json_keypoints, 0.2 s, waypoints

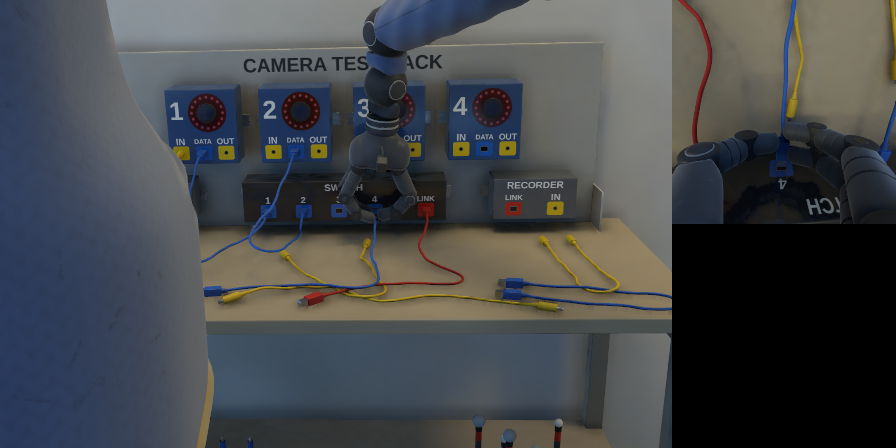R 930 -437 849, 16 7 -98, 12 99 10, 6, tips 0 -17 159, 15 8 160, -15 15 160. Camera -501 -284 1294, 95 -5 -30, -6 -100 -3
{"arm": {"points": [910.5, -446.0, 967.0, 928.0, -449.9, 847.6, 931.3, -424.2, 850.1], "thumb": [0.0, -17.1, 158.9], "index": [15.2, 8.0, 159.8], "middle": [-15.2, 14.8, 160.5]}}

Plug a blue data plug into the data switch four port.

{"arm": {"points": [914.4, -448.0, 969.0, 932.4, -448.9, 849.9, 934.8, -429.1, 851.8], "thumb": [0.0, -2.4, 150.2], "index": [15.2, -3.5, 153.2], "middle": [-15.2, 2.3, 153.8]}}
